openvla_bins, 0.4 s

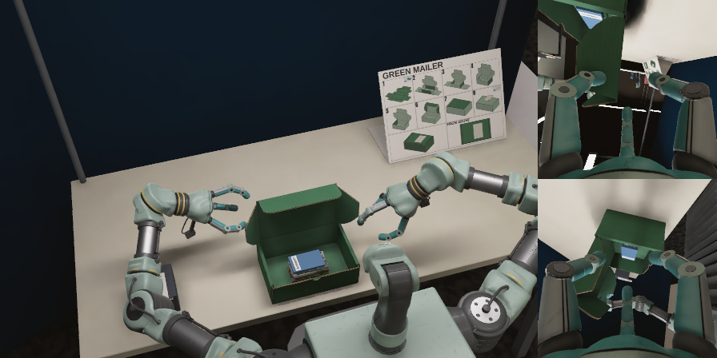R 272 115 1630, -61 57 55, -10 64 -76, 69, tips 0 -42 147, 37 21 147, -36 21 147. L -77 80 1636, 89 10 44, -44 -3 90, 69, tips 0 42 147, 37 -21 147, -37 -21 147. Base. Camera 1409, -4 -71 -70

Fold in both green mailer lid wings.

154 93 146 57 106 173 123 128 128 128 128 128 128 128 128 128 128 128 128 128 128 128 124 128 128 128 128 128 128 128 128 128 128 128 128
